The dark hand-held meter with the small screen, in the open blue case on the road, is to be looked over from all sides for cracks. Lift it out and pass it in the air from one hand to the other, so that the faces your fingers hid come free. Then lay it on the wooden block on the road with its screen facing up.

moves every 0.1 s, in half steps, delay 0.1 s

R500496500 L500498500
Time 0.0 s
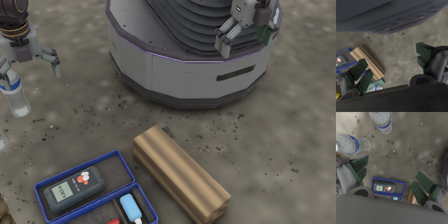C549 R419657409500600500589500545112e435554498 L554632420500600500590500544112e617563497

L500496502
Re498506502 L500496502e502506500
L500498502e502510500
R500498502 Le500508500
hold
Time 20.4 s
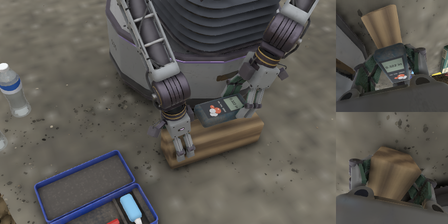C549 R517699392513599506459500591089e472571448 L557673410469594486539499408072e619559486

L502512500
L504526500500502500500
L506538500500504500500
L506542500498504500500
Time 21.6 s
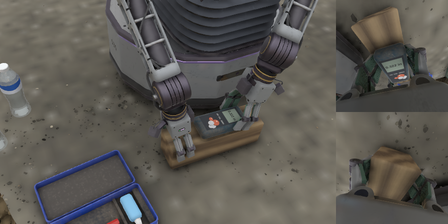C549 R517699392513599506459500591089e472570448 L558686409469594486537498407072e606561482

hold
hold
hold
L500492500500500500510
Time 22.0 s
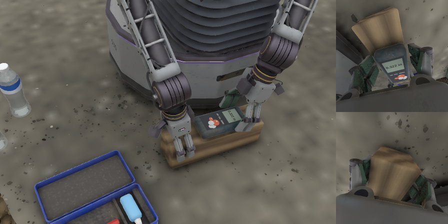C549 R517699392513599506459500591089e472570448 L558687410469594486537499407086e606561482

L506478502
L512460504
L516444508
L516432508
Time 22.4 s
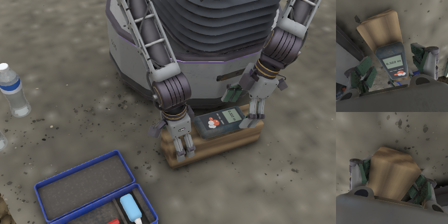C549 R517699392513599506459500591089e472570448 L560681410469594486537499407096e612561484

L516424508e572480518
L514416506
L510416506
L508432504
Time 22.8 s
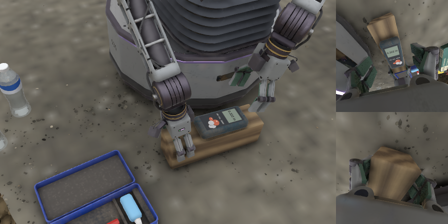C549 R517699392513599506459500591089e472570448 L563665411469594486537498407096e627557489

L504454502
hold
hold
L500498500
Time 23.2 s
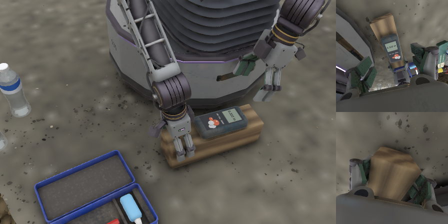C549 R517699392513599506459500591089e472570448 L564657412469594486537499407096e634554491

hold
R496496504498496500500
R494496504500502500500
R488496502500514502500
R482494500498528502500
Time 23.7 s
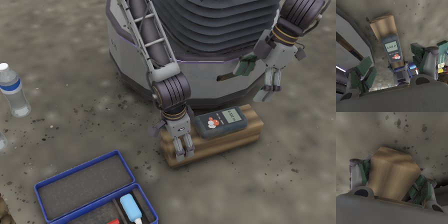C549 R517700392513599506461499592089e472570448 L564657412469594487537499407096e634554491

R478494495498540504500
R476494491500550504500
R476494487500552504500
R476494489500550502500
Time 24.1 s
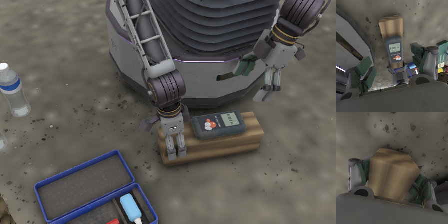C549 R513700393512599503480499598091e470571452 L564657412469594487537499407096e634554491

R476494489498554502500
R476494487498554502500
R476492487498552502500
R476492487500552502500
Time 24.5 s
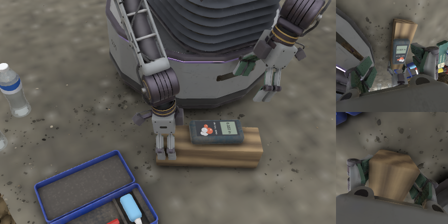C549 R509700392512599499509500600093e469571455 L564657412469594487537499407096e634554491

R474492487500554502500
R476492489498552500500
R476492489498554500500
R474492489498554500500
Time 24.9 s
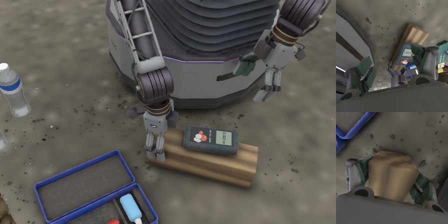C549 R505700392511599496537500593094e469572459 L564657412469594487537499407096e634554491

R476492489498550500500
R474492489498550500500
R476492489498548498500
R476494489498546498500
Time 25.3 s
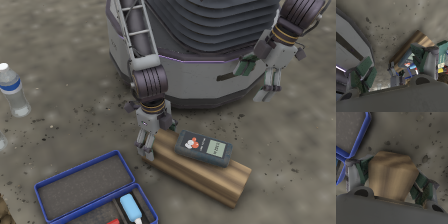C549 R502700391510599492562500579095e470572462 L564657412469594487537499407096e634554491

R478494491498536498500
R482494490498530500500
R486494492500526500500
R490494492
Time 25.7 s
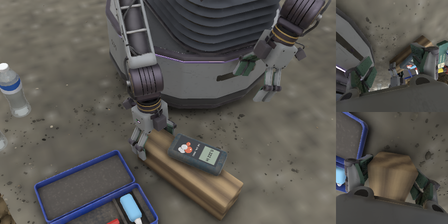C549 R499700390509599489574500567097e471572465 L564657412469594487537499407096e634554491

hold
hold
hold
R492494492498520500500e516500506
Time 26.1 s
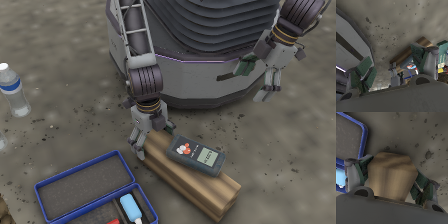C549 R499700390509599490575500566096e471572465 L564657412469594487537499407096e634554491

R492494492498528500500e520502507
R492494492500532500500
R492494492500532498500
R492494492
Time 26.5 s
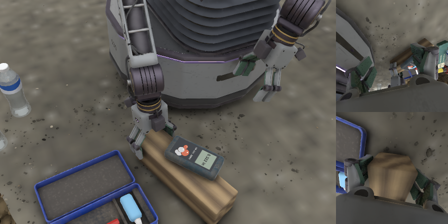C549 R499700390507599489581501559097e473572466 L564657412469594487537499407096e634554491

hold
hold
hold
R496494496498504498515
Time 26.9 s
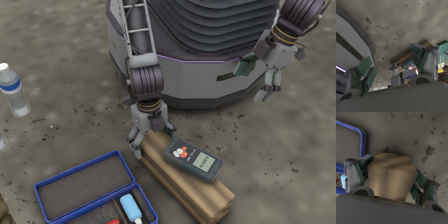C549 R498700390507599489583500556097e474572466 L564657412469594487537499407096e634554491

R498494498500494498500
R502496500500488498500
R506496504500486500500
R502484504500490500500
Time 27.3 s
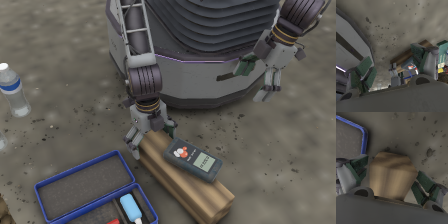C549 R498699390508599489579500561112e473572466 L564657412469594487537499407096e634554491

R500466504
R494442506
R494424508498502498500
R492416508496500496500
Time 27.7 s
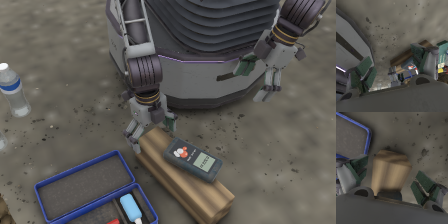C549 R498691391509599489577500564112e469572471 L564657412469594487537499407096e634554491

R494414508494500496500
R494414506494500496500
R494418506496500494500
R494432504496500496500
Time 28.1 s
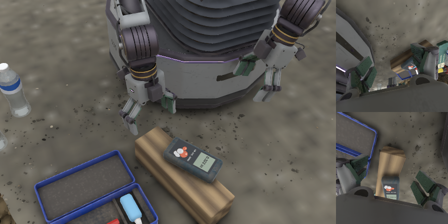C549 R497673392512598485577500564112e463570484 L564657412469594487537499407096e634554491

R496450502e495492524
R500472502
hold
hold
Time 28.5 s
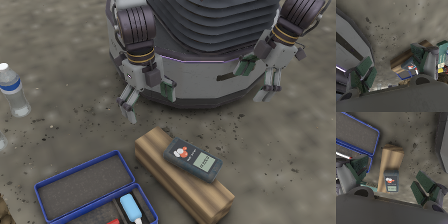C549 R497664393513598484577500564112e461568490 L564657412469594487537499407096e633554491

hold
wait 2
R520498485
R541502469500498500500
R561506452500492500500
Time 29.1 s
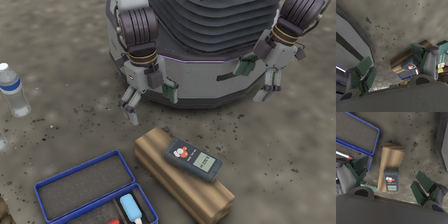C549 R499665391513598484577500564112e462568489 L564657412469594487537499407096e633554491

R571510444500486500500
R576512440502482502500
R579516442502478502500
R575524444500474502500
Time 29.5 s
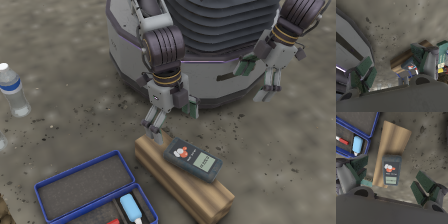C549 R514668379514598487570500572112e469572475 L564657412469594487537499407096e633554491

R567534450500472502500
R553546461502474500500
R539554471502480500500
R524556481500488500500
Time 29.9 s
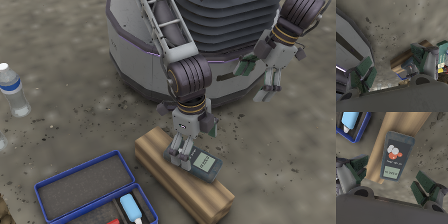C549 R527677369515598491555500584112e478572455 L564657412469594487537499407096e634554491

R514552492
R504544498
R502532500
R502518500
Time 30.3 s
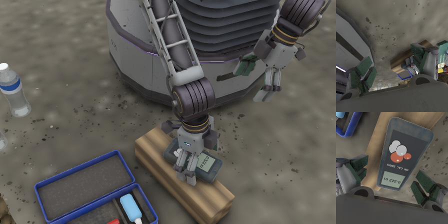C549 R529688367515598491552500586112e485569443 L564657412469594487537499407096e634554491

hold
hold
hold
R492500492
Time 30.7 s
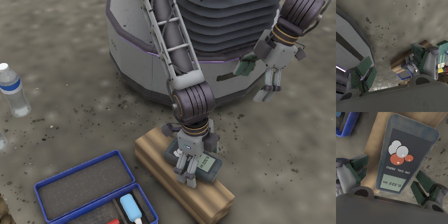C549 R530690367515598491552500586112e486568441 L564657412469594487537499407096e634554491

R486504482
R481502476500508500500
R481498478500516500500
R480496483500522500500
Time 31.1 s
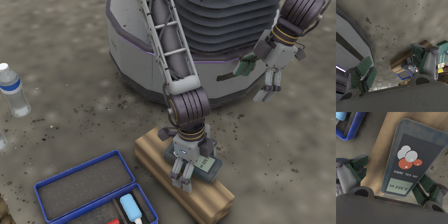C549 R527691363515598491555500583112e487567437 L564657412469594487537499407096e634554491

R482496482500522500500
R482498484500522500500
R482496484498522502500
R484496488500518502500
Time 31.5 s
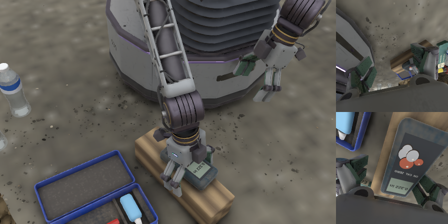C549 R523691360513598488568500573112e487566435 L564657412469594487537499407096e634554491

R490496492500512500500
R494496496
hold
hold
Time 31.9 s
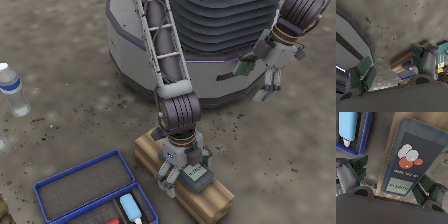C549 R521691358512598487573500568112e487566434 L564657412469594487537499407096e634554491

hold
R508494508500502500500
R514488516
R510472518
R500454514
